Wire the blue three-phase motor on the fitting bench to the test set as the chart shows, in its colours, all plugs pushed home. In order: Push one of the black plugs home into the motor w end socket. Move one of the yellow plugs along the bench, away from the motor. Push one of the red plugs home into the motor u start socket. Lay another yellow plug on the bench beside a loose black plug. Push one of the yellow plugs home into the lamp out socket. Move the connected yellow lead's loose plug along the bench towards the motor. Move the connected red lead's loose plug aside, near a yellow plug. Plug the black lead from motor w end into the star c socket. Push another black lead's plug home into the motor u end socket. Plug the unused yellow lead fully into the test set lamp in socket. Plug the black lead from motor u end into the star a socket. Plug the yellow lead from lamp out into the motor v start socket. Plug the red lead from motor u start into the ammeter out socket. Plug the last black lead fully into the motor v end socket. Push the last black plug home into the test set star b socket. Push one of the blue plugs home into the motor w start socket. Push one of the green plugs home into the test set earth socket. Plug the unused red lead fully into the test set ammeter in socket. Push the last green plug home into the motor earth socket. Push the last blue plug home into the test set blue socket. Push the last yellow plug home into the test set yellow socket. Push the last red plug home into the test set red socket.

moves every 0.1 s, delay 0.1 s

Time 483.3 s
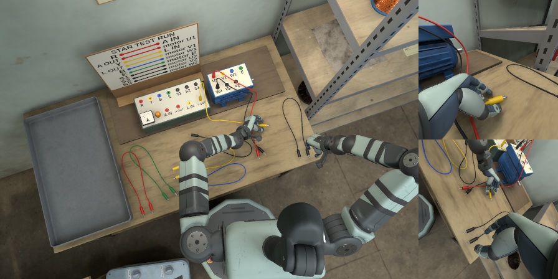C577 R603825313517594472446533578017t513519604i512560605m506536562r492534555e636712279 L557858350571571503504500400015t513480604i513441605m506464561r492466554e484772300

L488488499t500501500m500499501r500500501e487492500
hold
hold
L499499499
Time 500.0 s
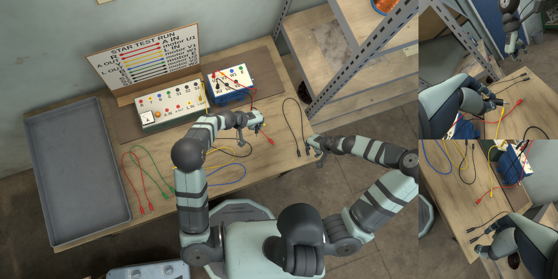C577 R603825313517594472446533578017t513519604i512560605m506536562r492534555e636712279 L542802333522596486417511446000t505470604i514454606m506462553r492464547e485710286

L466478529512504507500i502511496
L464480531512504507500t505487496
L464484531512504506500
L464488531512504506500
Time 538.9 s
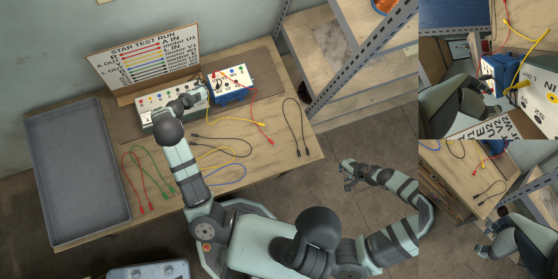C577 R631825289507594468474533591017t513519604i512560605m506536562r492534555e652712247 L487816375491571570402504482017t513481604i513440606m505463562r492466556e470725306

hold
L500497505497498499500
L499496512494496497500
L499496520491494495500
L499499525489492493500
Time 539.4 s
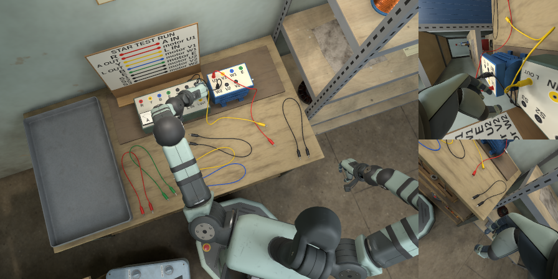C577 R631825289507594468474533591017t513519604i512560605m506536562r492534555e652712247 L487816378490575566402505479017t513481604i513440606m505463562r492466556e471725306

L500503527488491493500
L500508526487490493500
L501511524487491493500
L501514522487491493500
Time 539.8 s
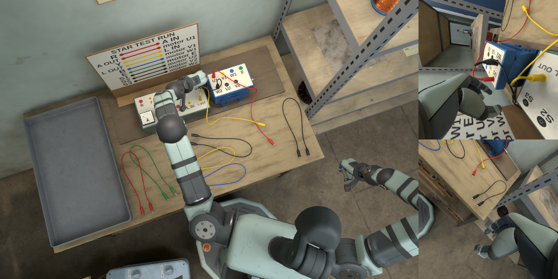C577 R631825289507594468474533591017t513519604i512560605m506536562r492534555e652712247 L486818389491586550407510465017t513481604i513440606m505463562r492466556e472732310

L500516518489491494500
L500516514490492494500
L501513509492494495500
L500510504495496497500
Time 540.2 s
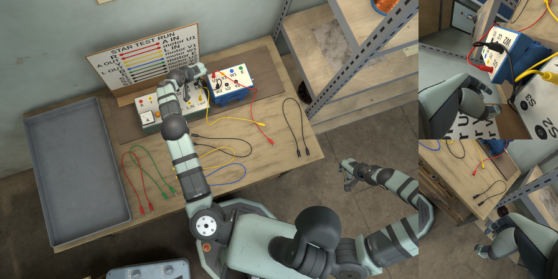C577 R631825289507594468474533591017t513519604i512560605m506536562r492534555e652712247 L487825398494595532413511452017t513481604i513440606m505463562r492466556e472748313

L500504501498498499500
hold
hold
hold
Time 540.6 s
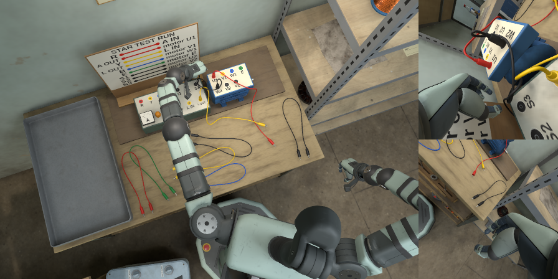C577 R631825289507594468474533591017t513519604i512560605m506536562r492534555e652712247 L486828399496596527416511447017t513481604i513440606m505463562r492466556e473754314

hold
L500499498
hold
hold
L501498498
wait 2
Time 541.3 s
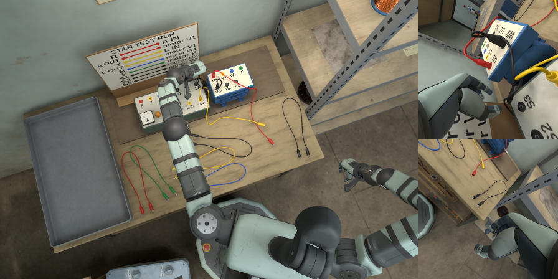C577 R631825289507594468474533591017t513519604i512560605m506536562r492534555e652712247 L487828399496596527415511448017t513481604i513440606m505463562r492466556e473754314

hold
L501503499i500501500
L501509501t500495499i500506499m500500499r500500499
L500515503t500499500i500502500m499500500r499500500
L500518504t500498500i500503500m499500500r499500500
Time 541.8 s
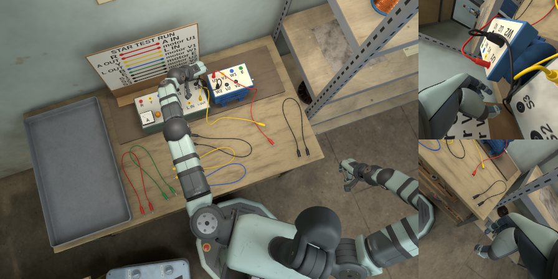C577 R631825289507594468474533591017t513519604i512560605m506536562r492534555e652712247 L487830400496596527415511448016t513480604i513441605m505464562r492466555e473757314

L500518503t501493499i501507499m500500499r500500499
L500517502t500500501i500501500m501500500r501500500
L499513502t500501500i500498500
L499509500m500500501r500500501
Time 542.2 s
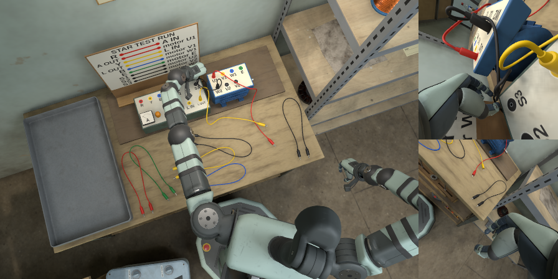C577 R631825289507594468474533591017t513519604i512560605m506536562r492534555e652712247 L487838403496596527415511448008t513476604i513447605m505464561r491466555e476773313

L500503498
L501500497
hold
L501499497500499499500t500499500i499501500
